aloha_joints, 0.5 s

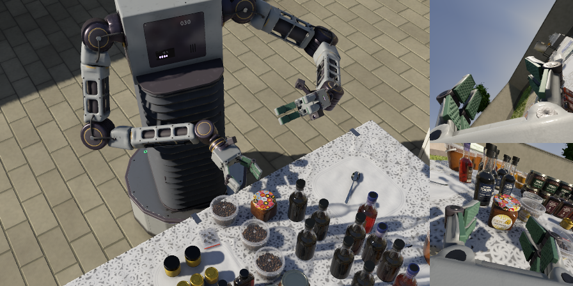R joints 24 18 -66 107 144 53 67, 567 106 71, 92 34 -22, 34 -94 1, 82. L joints 20 58 -18 110 -3 30 -149, 615 226 400, 50 -76 41, -43 -63 -65, 88. Torso joints 267. Camera 1561 -265 1419, -65 17 -74, 29 95 -4
[0.355, 1.020, -0.307, 1.919, -0.046, 0.522, -2.600, 0.79, 0.424, 0.318, -1.143, 1.870, 2.511, 0.929, 1.171, 0.73, 0.267]

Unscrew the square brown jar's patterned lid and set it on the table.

[0.696, 1.048, -0.644, 1.786, -0.344, 0.717, -2.471, 0.79, 0.414, 0.308, -1.143, 1.825, 2.493, 0.897, 1.191, 0.73, 0.267]
